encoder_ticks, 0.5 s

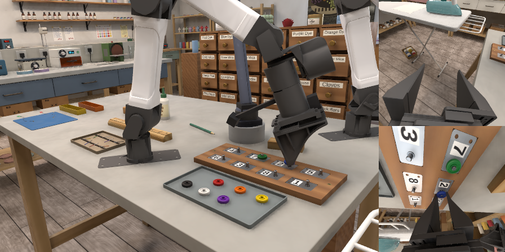R joints 62 11 114 34 91 1, 228 11 30, 19 31 -93, -88 48 -2, 21. L joints -67 -15 153 47 24 73, 273 360 114, 82 -39 -41, -50 -85 -19, 75. Camera 783 -287 290, -95 15 -29, 17 98 -5
2754,2171,3346,2431,3086,2054,21,1287,1880,3787,2582,2325,2874,75

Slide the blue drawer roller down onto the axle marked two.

2755,2170,3362,2410,3086,2054,11,1287,1880,3787,2582,2325,2874,75
